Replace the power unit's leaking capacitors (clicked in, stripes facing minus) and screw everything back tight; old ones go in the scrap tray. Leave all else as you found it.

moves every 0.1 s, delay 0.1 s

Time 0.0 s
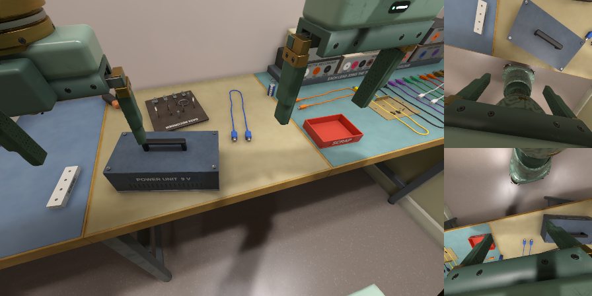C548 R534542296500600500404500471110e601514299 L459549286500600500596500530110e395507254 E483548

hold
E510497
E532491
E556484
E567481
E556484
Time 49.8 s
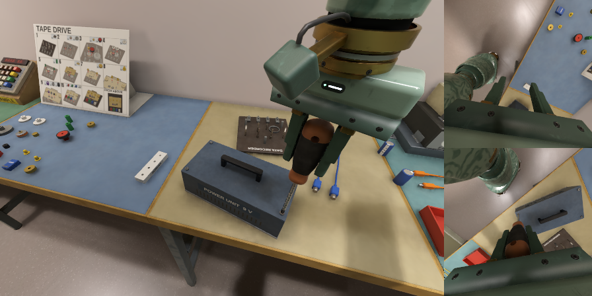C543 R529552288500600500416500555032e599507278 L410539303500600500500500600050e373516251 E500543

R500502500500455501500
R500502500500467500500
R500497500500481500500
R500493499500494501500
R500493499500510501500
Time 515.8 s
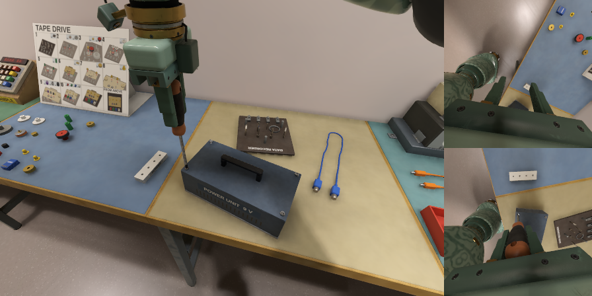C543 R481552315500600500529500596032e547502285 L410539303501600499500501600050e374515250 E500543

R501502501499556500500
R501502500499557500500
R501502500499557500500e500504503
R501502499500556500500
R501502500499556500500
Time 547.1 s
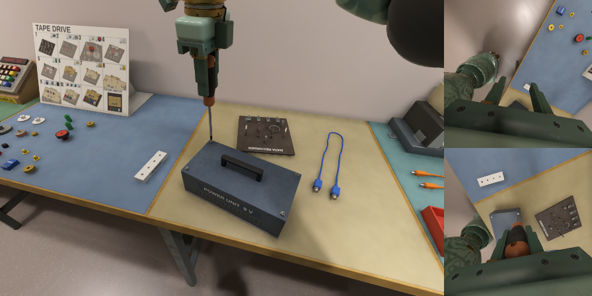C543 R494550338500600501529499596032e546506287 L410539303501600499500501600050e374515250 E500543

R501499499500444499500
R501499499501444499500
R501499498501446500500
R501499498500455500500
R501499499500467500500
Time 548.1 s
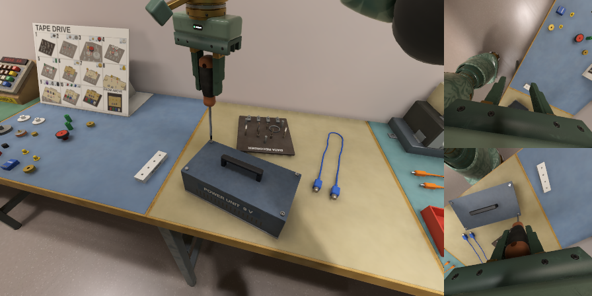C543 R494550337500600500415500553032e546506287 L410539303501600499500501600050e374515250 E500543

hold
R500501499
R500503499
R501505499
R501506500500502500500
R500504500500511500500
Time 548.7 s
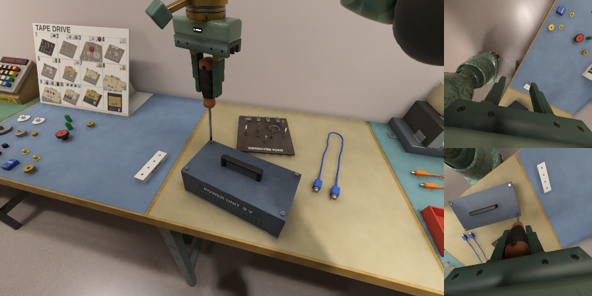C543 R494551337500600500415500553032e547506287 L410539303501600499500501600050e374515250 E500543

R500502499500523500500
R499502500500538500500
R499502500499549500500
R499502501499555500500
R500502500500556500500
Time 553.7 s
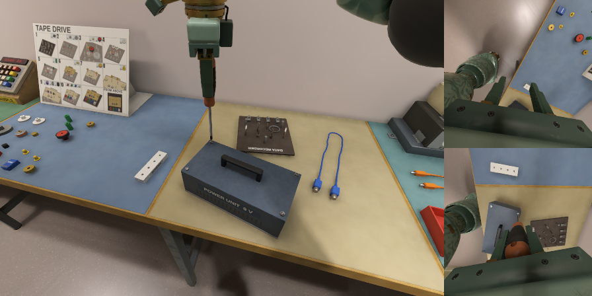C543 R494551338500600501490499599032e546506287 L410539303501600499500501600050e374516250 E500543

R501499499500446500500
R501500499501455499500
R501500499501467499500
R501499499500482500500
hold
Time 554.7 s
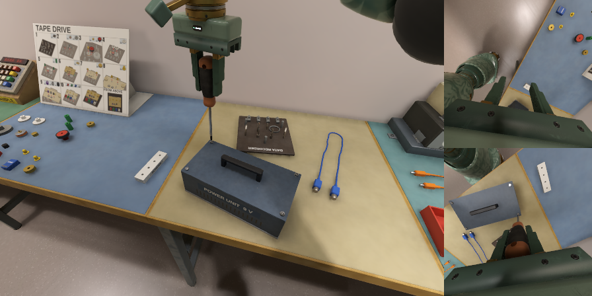C543 R494551337500600500415500553032e546506287 L410539303501600499500501600050e374516250 E500543

R501505499
R501506499500502500500
R500504499500511500500
R500502500500523500500
R499502500500538500500
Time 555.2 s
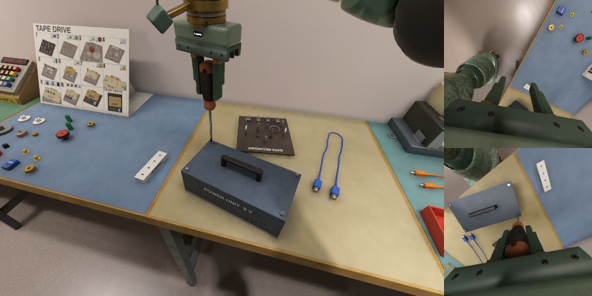C543 R494553337500600501418499558032e547507288 L410539303501600499500501600050e374516250 E500543

R499502500499550500500
R500502501499555500500
R500502501499556501500
R500502500500557500500
R500502500500557500500
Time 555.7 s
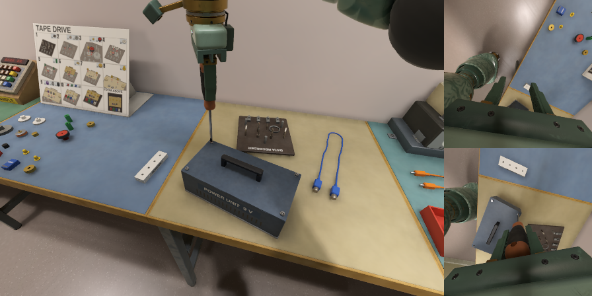C543 R494553338500600500489500599032e547507288 L410539303501600499500501600050e374516250 E500543

R500502501499556500500
R500502501499556500500
R500502500499557500500
R501502500500557500500
R501502500500556501500
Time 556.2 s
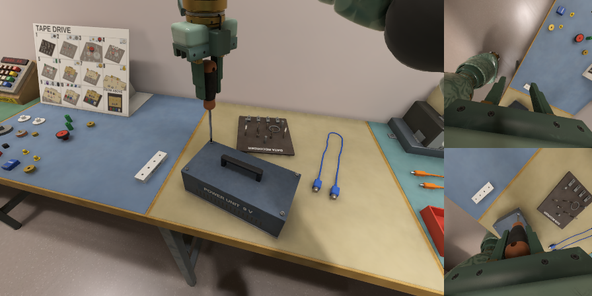C543 R494553338500600500572500570032e546507288 L410539303501600499500501600050e374516250 E500543

R501502500499556501500
R501502500499557500500
R501502500499557500500
R501502500499557500500
R501502499499556500500
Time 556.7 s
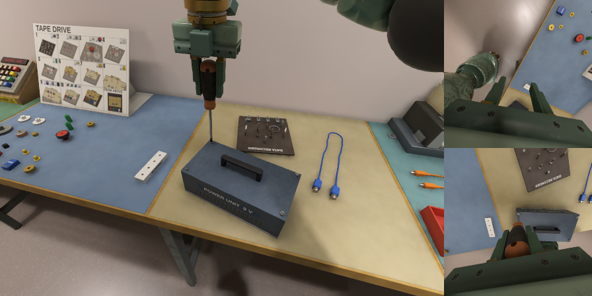C543 R495553338500600500594500466032e547508288 L410539303501600499500501600050e374516250 E500543

R501502499500556500500
R501502499500557500500e504504503
R501502499499557500500
R500502499499557500500
R500502499499556500500
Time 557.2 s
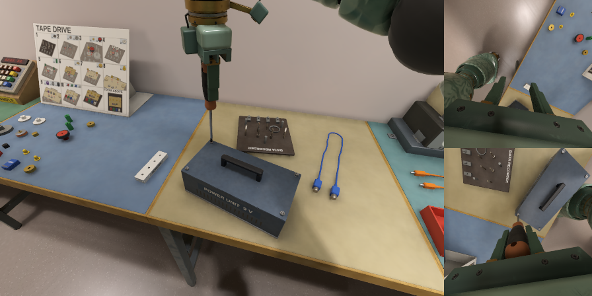C543 R495553338500600501521501402032e548509289 L410539303501600499500501600050e374516250 E500543

R500502499499554500500
R501502499499546501500
R501501499500534501500
R500497499500518500500
R500492500500505499500
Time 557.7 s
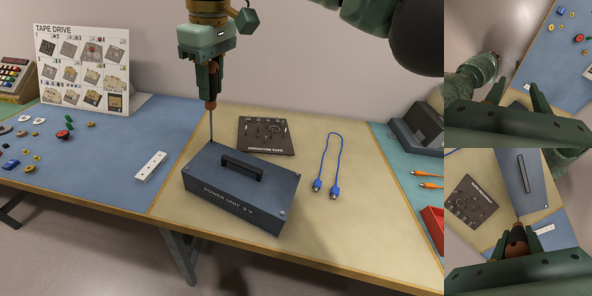C543 R495553338499600501441500419032e549509289 L410539303501600499500501600050e374516250 E500543

R500492500500490499500
R500496499500477500500
R500499499501462500500
R500499500501451500500
R500499501501446500500
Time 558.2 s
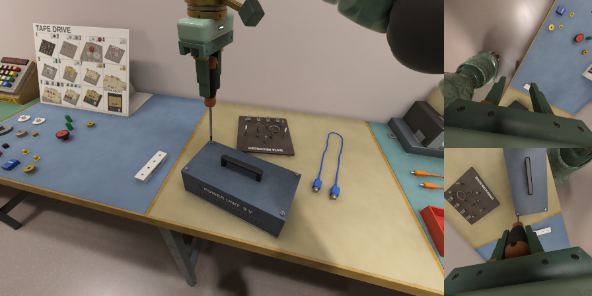C543 R495551338500600500456500410032e547508288 L410539303501600499500501600050e374516250 E500543

R500499500501445499500
R500499500501444499500
R500499500501444499500
R499499500501444500500
R499499500500444500500
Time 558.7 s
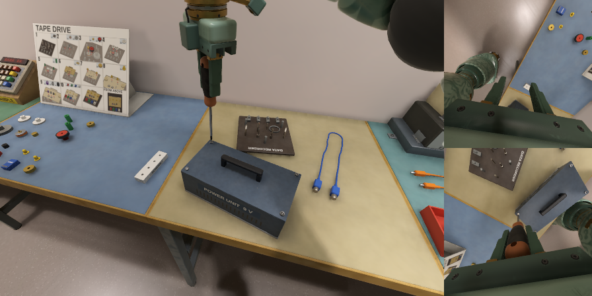C543 R495551338500600501558501419032e547507288 L410539303501600499500501600050e374516250 E500543

R499499500500444499500
R499500500501444499500
R500500499501444500500
R500499499501444500500
R500499499501444500500
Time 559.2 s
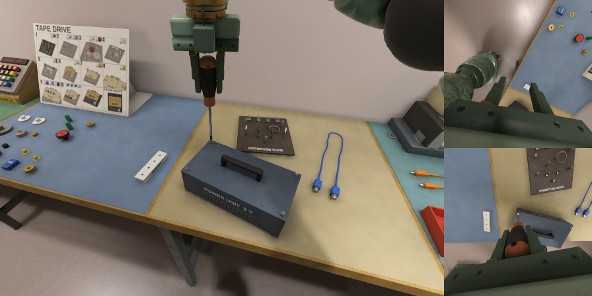C543 R494551338500600501600500506032e546507288 L410539303501600499500501600050e374516250 E500543

R499499499501444500500
R500499498500444499500
R500499498500444499500
R500499498501444500500
R500499499501444500500
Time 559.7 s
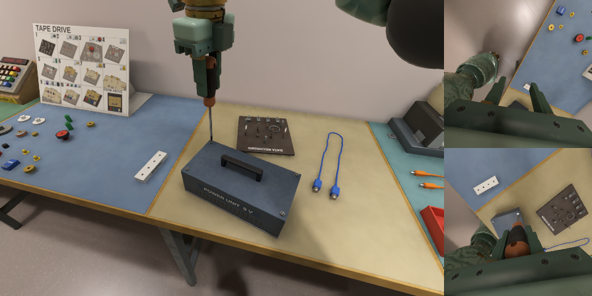C543 R494551338500600500548500588032e545507287 L410539303501600499500501600050e374516250 E500543

R500499499501444500500
R500499498500444499500
R501499498500444499500
R501499499501446500500
R501499499501456500500
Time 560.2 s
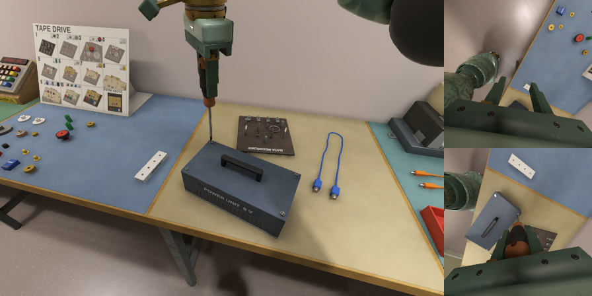C543 R494551337500600500451500587032e546506287 L410539303501600499500501600050e374516250 E500543

R501499499500468500500
R500499499500482499500
hold
hold
hold
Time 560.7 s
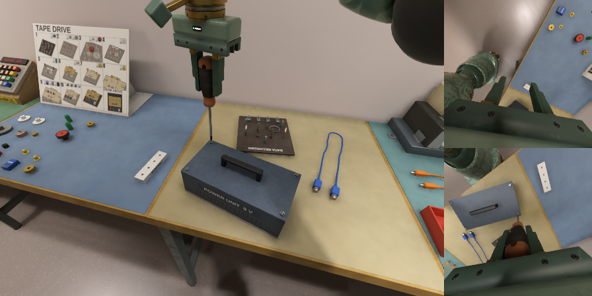C543 R494551337500600500415500553032e546506287 L410539303501600499500501600050e374516250 E500543

hold
R501501499
R501503499
R500505499
R500506499500501500500
R500504499500511500500
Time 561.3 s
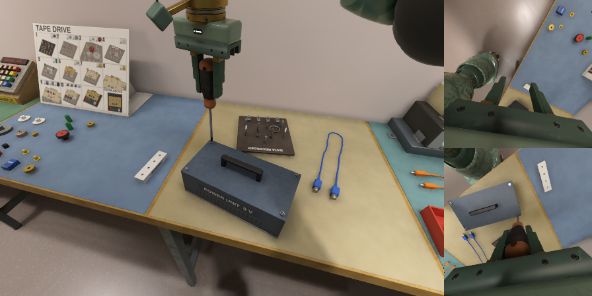C543 R494552337500600500415500553032e547506287 L410539303501600499500501600050e374516250 E500543

R500502500500524500500
R500502500499540500500
R499502500499551500500
R499502500499557500500
R500502500500558500500
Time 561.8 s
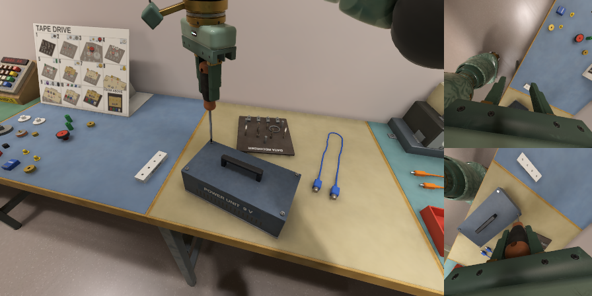C543 R494553337500600500453500588032e547507288 L410539303501600499500501600050e374516250 E500543

R500502501499559501500
R500502501499558501500
R500502501499553500500
R500502500500547500500
R500502500500537500500
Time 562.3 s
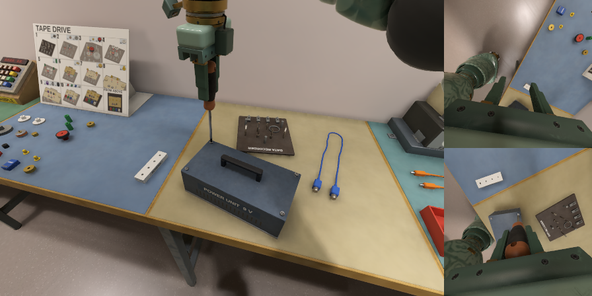C543 R494553338500600500550500587032e546507288 L410539303501600499500501600050e374516250 E500543

R500502500500528500500
R500502501500523500500
R500502500500522500500
R501502500500522500500
R501502500500522501500
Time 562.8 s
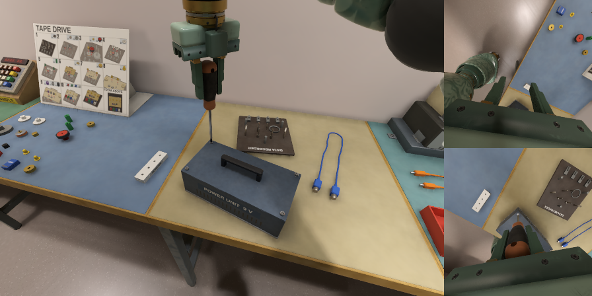C543 R494553338500600501585500553032e546507288 L410539303501600499500501600050e374516250 E500543

R501502501500522500500
R500502500500522500500
R500502500500522500500
R500502500500522500500
R500502501499522500500
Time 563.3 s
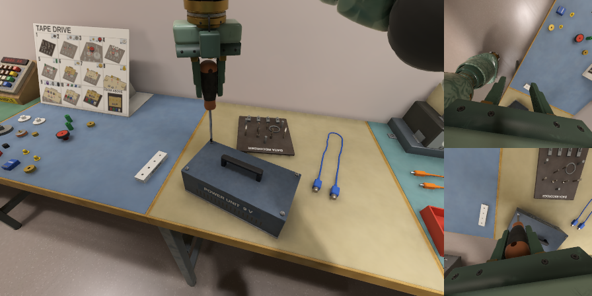C543 R494553338500600501599500513032e547507288 L410539303501600499500501600050e374516251 E500543

R500502500500522500500
R501502500500522500500
R501502500500522500500
R501502500500522500500
R500502500500522500500
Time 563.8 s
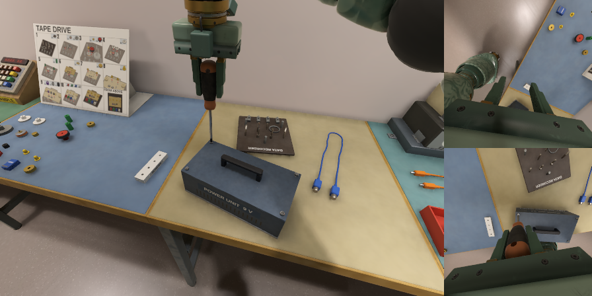C543 R495553338500600500598501478032e547508288 L410539303501600499500501600050e374516251 E500543

R500502500500522500500
R500502500500522500500
R500502500500523500500
R501502500500522500500
R501502500500517500500
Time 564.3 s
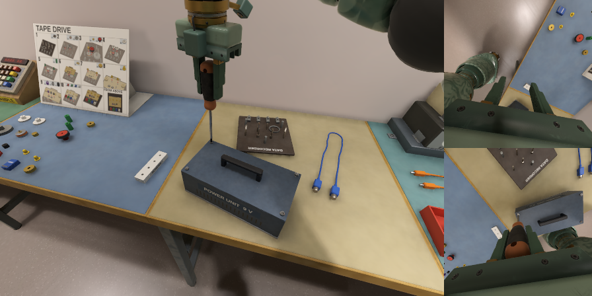C543 R495553338500600501582501443032e547508288 L410539303501600499500501600050e374516250 E500543

R500502500500512500500e503505502
R500502500500509500500
R500502500500508500500
R501502500500508500500
R500502500500508500500
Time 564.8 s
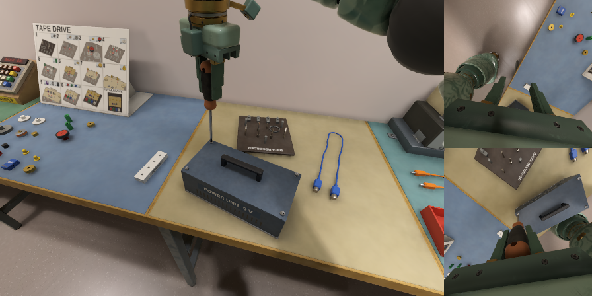C543 R495553338500600501565501424032e548508289 L410539303501600499500501600050e374516250 E500543

R500502500500509500500
R500502500500509500500
R500502500500508500500
R501502500500508500500
R500499500500499500500
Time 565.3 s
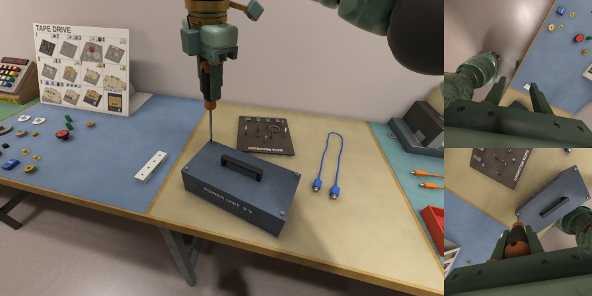C543 R495553338500600501556501417032e548508289 L410539303501600499500501600050e374516250 E500543

hold
hold
hold
hold
R500497499
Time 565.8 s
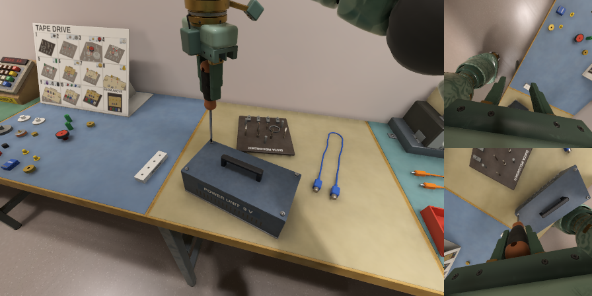C543 R495553338500600500556500417032e548508289 L410539303501600499500501600050e374515250 E500543

R500495499
R500492499
R500491499
R500490499
R501491499500499500500
